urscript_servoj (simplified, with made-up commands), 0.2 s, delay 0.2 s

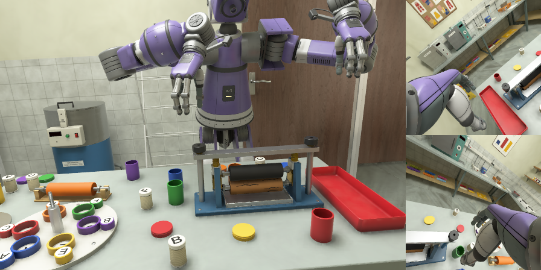R joints 102 43 -69 120 52 -112 92, 496 -164 1071, 0 0 -100, 87 -49 0, 73, tips 15 2 124, 24 88 126, 6 92 125, -10 40 66. L joints 84 61 -31 121 69 -97 37, 471 257 1137, 0 0 -100, -99 14 0, 73, tips 15 -2 124, 24 -88 126, 6 -92 125, -10 -41 67. Torso joints 456. Base. Camera 1190 -167 1190, -96 4 -28, 6 100 -5
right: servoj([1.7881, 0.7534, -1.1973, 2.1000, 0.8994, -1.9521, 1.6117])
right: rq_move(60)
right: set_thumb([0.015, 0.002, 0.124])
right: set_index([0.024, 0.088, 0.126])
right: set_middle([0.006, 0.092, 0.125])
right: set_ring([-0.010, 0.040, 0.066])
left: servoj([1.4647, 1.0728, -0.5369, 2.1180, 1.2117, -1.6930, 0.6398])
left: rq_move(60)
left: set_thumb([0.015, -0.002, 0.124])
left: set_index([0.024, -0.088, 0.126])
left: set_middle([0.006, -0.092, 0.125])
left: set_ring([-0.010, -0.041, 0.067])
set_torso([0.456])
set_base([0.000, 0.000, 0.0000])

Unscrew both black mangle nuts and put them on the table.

right: servoj([1.9058, 0.6722, -1.3786, 1.9886, 0.9698, -2.0099, 1.9162])
right: rq_move(121)
right: set_thumb([0.015, 0.013, 0.124])
right: set_index([0.024, 0.078, 0.126])
right: set_middle([0.007, 0.079, 0.125])
left: servoj([1.4115, 1.0214, -0.5502, 2.0351, 1.2956, -1.5551, 0.3246])
left: rq_move(125)
left: set_thumb([0.015, -0.013, 0.124])
left: set_index([0.024, -0.078, 0.126])
left: set_middle([0.006, -0.077, 0.125])
set_base([0.000, 0.000, -0.0001])
